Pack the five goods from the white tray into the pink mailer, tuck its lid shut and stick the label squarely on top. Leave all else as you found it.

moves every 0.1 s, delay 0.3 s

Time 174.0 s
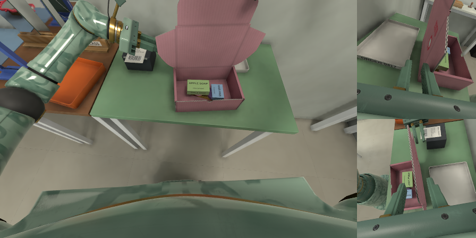C565 R544539354433574495492500600040e608525295 L486578357591541507508500400020e406567289

R486521500500502500500
R487518500
R491512499
R495506499
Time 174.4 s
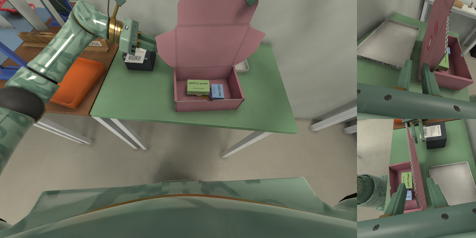C565 R540544354433574495493500600040e608529296 L486578357591541507508500400020e406567289

hold
R500499499500501500500
R501499499500501500460
hold
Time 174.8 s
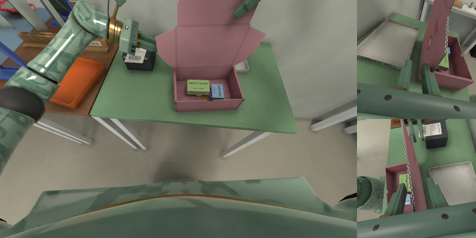C565 R537549354433574496494500600040e607531296 L486578357591541507508500400020e406567289

hold
hold
L501499498500500500520
L503500494500501500500
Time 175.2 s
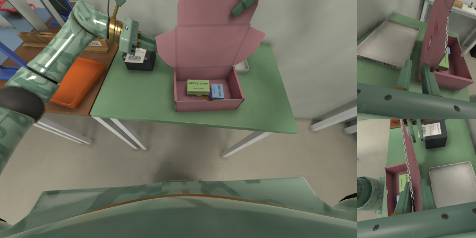C565 R537549354433574497495500600002e608532296 L486578357591541507508500400020e406567289

L507500489500502500521
L513500484500502500500
L520501482500502500500
L527501485
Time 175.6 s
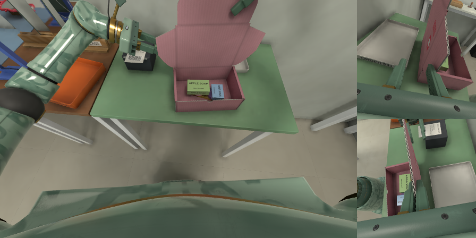C565 R537549354433574496494500600002e608531296 L487578356591541507507500400053e405567288

L531500490
L532500496500500500500
L531500501
L525499503
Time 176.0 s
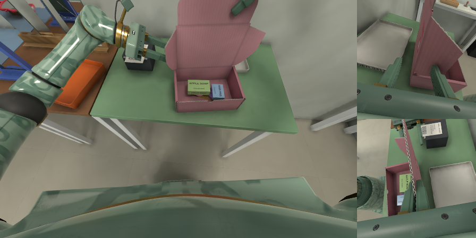C565 R537549354433574496494500600002e608531296 L495578350591541504505500400056e408570288

L517499504
L508499503
hold
hold
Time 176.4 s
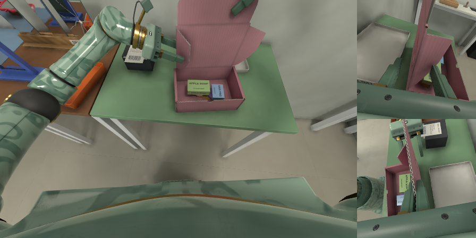C565 R537549354433574496495500600002e607531296 L507578350591541504504500400056e415570291

L501499499500500500460
L501499499500500500460
L501499500500499500460
L499499500500499500480
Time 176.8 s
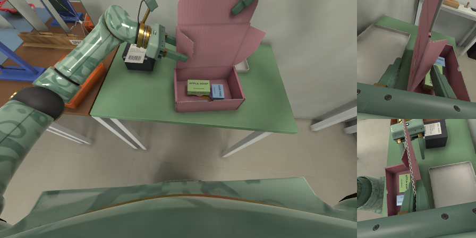C565 R537549354433574496495500600002e608531296 L508578351591541504504500400056e415569292

hold
hold
hold
hold
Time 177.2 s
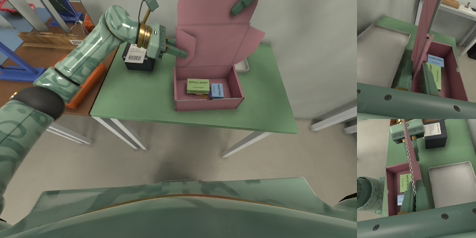C565 R537549354433574497495500600002e608531296 L508578351591541504505500400016e415569292

hold
L500499500
hold
hold
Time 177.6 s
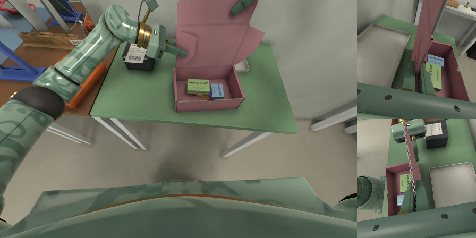C565 R537549354433574496494500600002e607531296 L508578351591541504504499400006e416569292

hold
L500500500
hold
hold
R500500500501501500518
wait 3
R501496499
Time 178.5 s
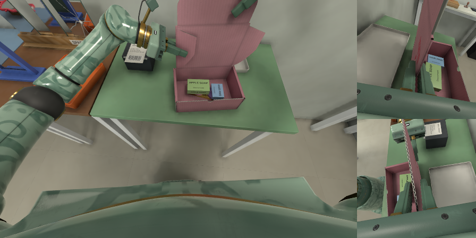C565 R537549354433574497494500600020e608532296 L508578351591541504505499400006e416569292

R504490500
R508481500
R511472500
R511471502
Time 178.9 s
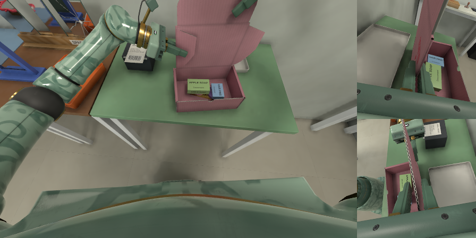C565 R538547354433574497495500600020e608531296 L508578351591541504505500400006e416569292

R508477507
R503486512
R499494517
R495503517500500500500
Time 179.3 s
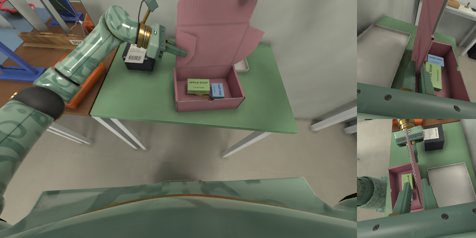C565 R542537356433574497495500600020e606524297 L508578351591541504505500400006e415570292

R491511512
R490517505
R490520499
R492518492500500500520
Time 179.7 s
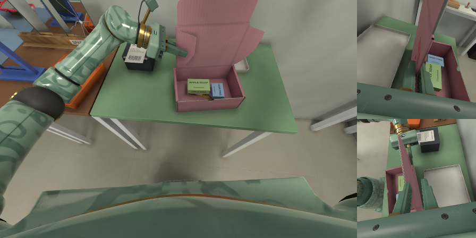C565 R540537362433574496495500600020e600522300 L508578351591541504505500400006e416570292

R495513484
R498511481500500500527 L500500499500500500500
R500513481
R500520484
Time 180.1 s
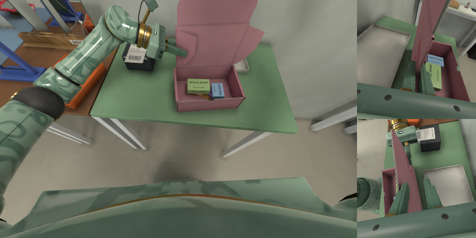C565 R537545360433574496495500600040e603528299 L508578351591541504504500400006e416570292

R500528488
R500532494
R499532499
R499529502
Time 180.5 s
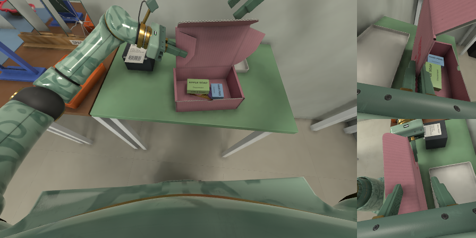C565 R537552353433574496495501600056e609534296 L508578351591541503504500400006e416569292

R499524503
R500516503501500499460
R500508502501500499460
R500503501501501499460
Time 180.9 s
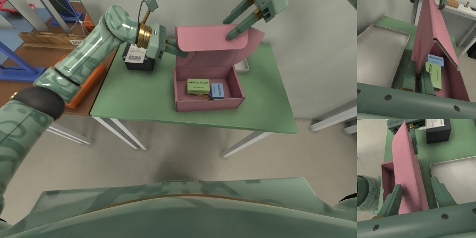C565 R537563353433574496495501600056e610539294 L508578351591541504504500400006e416570292

R500500501501501500500
hold
R500501503
hold
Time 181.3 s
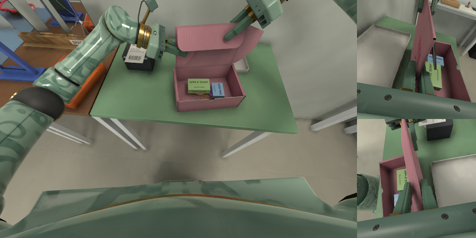C565 R537565353433574494494502600018e609539295 L508578351591541505505501400006e415570292

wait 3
R500500503502502500540
R500500503502502500540
R500501502502502500537
R500501500
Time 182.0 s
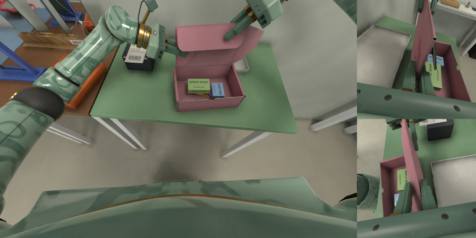C565 R537564353433574494493502600029e609539295 L508578351591541505505500400006e415570292

hold
hold
hold
hold
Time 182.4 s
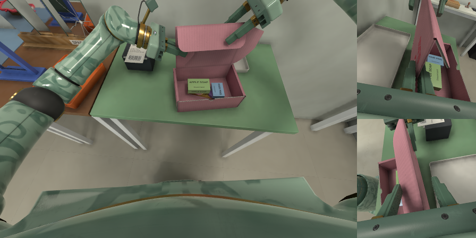C565 R537564353433574496495501600058e610540294 L508578351591541505505500400006e415570292

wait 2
R502498500
R505492499
R509483497
R513473495
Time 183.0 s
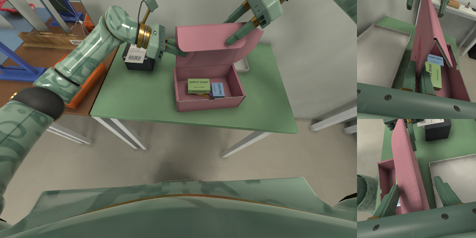C565 R537564353433574496495500600066e610540294 L508578351591540505505500400006e415570292

R516471496
R517474499500499501500
R517481506500499502500
R519488515500500503500
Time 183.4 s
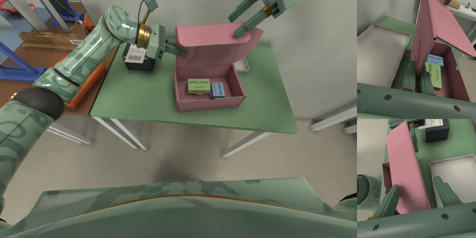C565 R542555352433574497495500600066e612535293 L508578351591540505505500400006e415570292

R521495521500500505460
R522500524500500506460
R521506522500500507472
R518512517500501508500
